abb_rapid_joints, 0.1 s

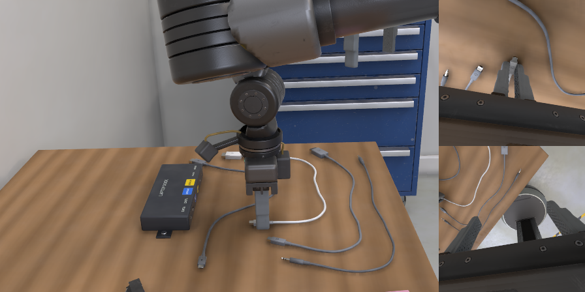R joints 131 -12 -130 100 -35 32 -156, 456 34 229, 0 0 -100, 0 -100 0, 110. L joints 79 43 -101 104 -74 -12 12, 476 307 12, 0 0 -100, 68 -73 0, 10. Torso joints 740. Camera -51 882 479, 67 -63 -39, -70 -71 -6
T_ROB_R: MoveAbsJ [131.0,-12.4,-129.8,100.5,-35.1,31.5,-155.9], vmax, fine, tool0;
T_ROB_R: g_MoveTo 110.0;
T_ROB_L: MoveAbsJ [79.3,43.5,-100.8,103.6,-74.0,-11.7,12.3], vmax, fine, tool0;
T_ROB_L: g_MoveTo 9.7;
Set_torso [740.1];

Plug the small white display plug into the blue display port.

T_ROB_L: MoveAbsJ [81.1,43.0,-102.0,103.0,-73.7,-10.5,12.3], vmax, fine, tool0;
T_ROB_L: g_MoveTo 0.0;
